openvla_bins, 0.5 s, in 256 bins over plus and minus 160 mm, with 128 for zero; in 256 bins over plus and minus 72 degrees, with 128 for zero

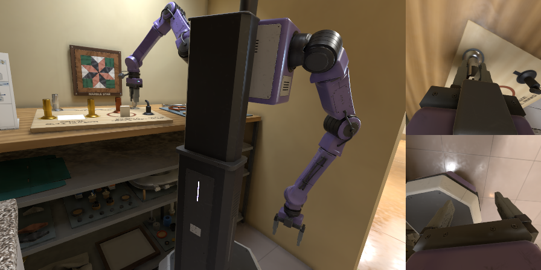R 374 454 945, -7 96 27, 81 21 -54, 94. L -400 -207 1236, -7 96 27, 75 23 -62, 29. Base. Camera 1082, 7 -96 -27

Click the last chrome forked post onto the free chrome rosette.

128 128 128 128 128 128 255 127 138 130 128 128 128 2 128 128 128
